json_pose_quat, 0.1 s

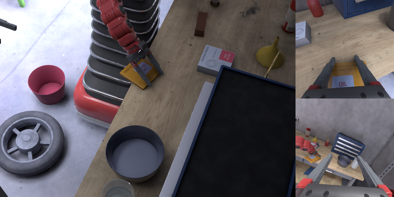R 644 -68 362, -2 100 -9, 95 5 32, 80. L 396 350 22, 22 68 -69, 95 -31 0, 61. Camera 1332 678 1383, -51 -20 -84, -37 93 1
{"right": {"position": [0.644, -0.068, 0.362], "rotation": [0.400, -0.425, -0.603, -0.544], "gripper": 0.080}, "left": {"position": [0.396, 0.350, 0.022], "rotation": [0.229, -0.744, -0.541, -0.317], "gripper": 0.061}}

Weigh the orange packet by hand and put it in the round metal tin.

{"left": {"position": [0.396, 0.350, 0.021], "rotation": [0.229, -0.745, -0.541, -0.316]}}
